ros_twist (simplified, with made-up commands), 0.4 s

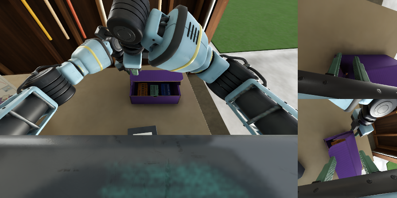R 472 48 1117, 45 5 -89, 89 -5 45, 60. L 626 79 915, 1 -40 -91, -1 -91 40, 30. Base. Head 0 56. Camera 122 0 1400, 56 0 -83, 0 -100 0

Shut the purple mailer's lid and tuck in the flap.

right_twist: {linear: {x: 0.037, y: 0.014, z: -0.007}, angular: {x: -0.11, y: 0.32, z: 0.03}}
right_gripper: {position: 0.060}
left_twist: {linear: {x: 0.000, y: 0.000, z: 0.000}, angular: {x: 0.00, y: 0.00, z: 0.00}}
left_gripper: {position: 0.030}
cmd_vel: {linear: {x: 0.000, y: 0.000}, angular: {z: 0.000}}
head: {pan: 0.00, tilt: 0.00}
